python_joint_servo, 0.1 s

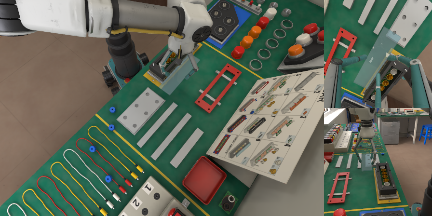R joints 124 8 -116 97 -65 67 57, 448 103 882, 1 0 -100, -93 -37 -1, 69, tips 0 -44 199, 33 20 199, -33 20 199. Torso joints 253. Base. Camera 757 -139 1483, -31 17 -93, 50 87 -1
arm.servo_j([2.165, 0.140, -2.027, 1.701, -1.136, 1.170, 0.988])
arm.gripper.move(0.069)
arm.move_thumb(0.000, -0.044, 0.199)
arm.move_index(0.033, 0.020, 0.199)
arm.move_middle(-0.033, 0.020, 0.199)
torso.move(0.253)
base.move(0.000, 0.000, 0.000)

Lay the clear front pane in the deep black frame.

arm.servo_j([2.197, 0.066, -1.989, 1.798, -1.129, 1.131, 1.156])
arm.gripper.move(0.054)
arm.move_thumb(0.000, -0.035, 0.198)
arm.move_index(0.032, 0.014, 0.198)
arm.move_middle(-0.032, 0.013, 0.198)
